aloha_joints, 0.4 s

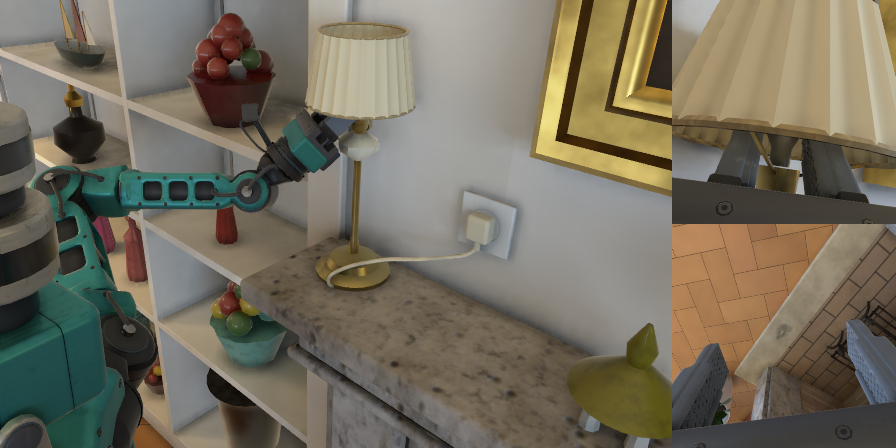R joints 119 42 -104 88 -69 97 -136, 483 -226 1116, 0 0 -100, 0 100 0, 94. L joints 59 125 -45 126 -43 -42 -30, 361 487 1437, 73 15 67, 19 -98 0, 32. Torso joints 203. Camera 297 -349 1659, 4 89 -46, 100 -3 2
[1.025, 2.182, -0.785, 2.194, -0.750, -0.732, -0.528, 0.34, 2.076, 0.734, -1.814, 1.528, -1.206, 1.690, -2.371, 1.00, 0.203]

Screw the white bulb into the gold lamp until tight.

[1.295, 2.079, -0.975, 2.031, -1.471, -0.498, 0.231, 0.33, 2.076, 0.736, -1.814, 1.528, -1.206, 1.690, -2.372, 1.00, 0.203]
